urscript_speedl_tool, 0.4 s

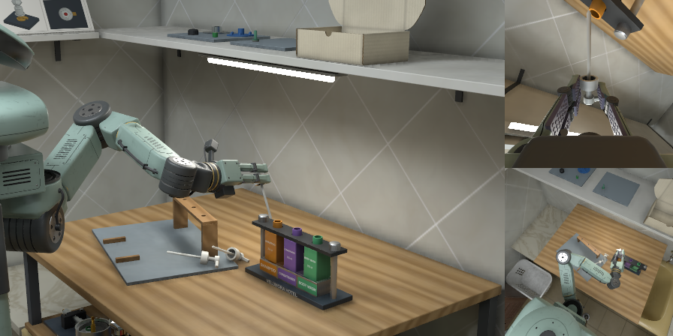R 9 456 1726, 67 19 72, -70 47 54, 28. Base. Camera 704, 0 24 97, 100 0 0

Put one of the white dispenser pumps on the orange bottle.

speedl(in_tool([0.005, -0.093, 0.027, 0.41, -0.24, 1.05]), a=5)
rq_move(215)
set_base([0.000, 0.000, 0.000])
